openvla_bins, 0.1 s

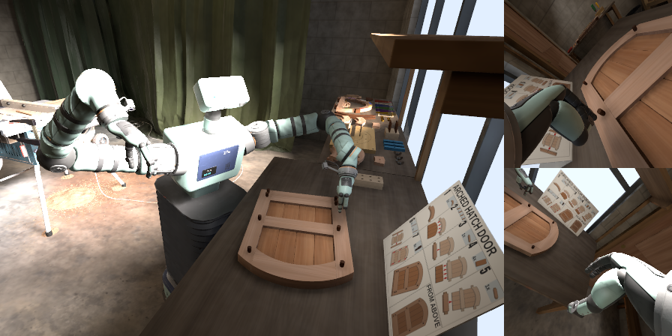R -260 0 679, -1 90 43, 84 24 -48, 59, tips 12 3 104, 18 75 105, 3 75 105. L 305 144 995, -4 95 30, 20 -29 94, 0, tips 17 -37 67, 15 -40 105, 5 -36 62. Base. Camera 641, 1 -90 -43

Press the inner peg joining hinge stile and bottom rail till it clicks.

128 128 128 128 128 128 184 128 128 128 128 128 128 128 128 128 133 118 148 128 128 128 0 128 128 128 128 128 128 128 128 128 128 128 128
